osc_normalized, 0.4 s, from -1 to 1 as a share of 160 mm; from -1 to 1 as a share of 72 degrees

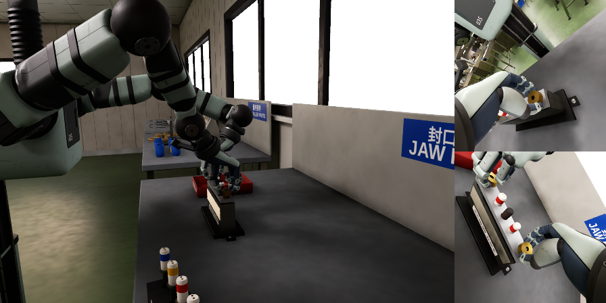R 494 -81 977, 0 0 -100, 93 36 1, 21, tips 13 25 104, 20 58 105, 4 58 105, -8 34 53. L 496 83 974, -1 0 -100, 93 37 -1, 21, tips 12 -22 104, 20 -56 105, 4 -55 104, -8 -34 52. Base. Camera 320 -897 1231, 21 96 -18, 97 -22 -3

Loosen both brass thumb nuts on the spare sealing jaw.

[0.006, 0.000, -0.006, -0.004, -0.003, 0.476, 0.85, -0.006, -0.031, 0.024, -0.001, 0.018, 0.011, 0.003, 0.010, 0.007, 0.000, 0.000, -0.014, -0.007, -0.002, -0.007, 0.002, -0.004, 0.476, 0.87, -0.007, 0.071, 0.048, 0.008, -0.038, 0.021, 0.005, -0.042, 0.026, 0.000, 0.000, -0.014, 0.000, 0.000, 0.000]
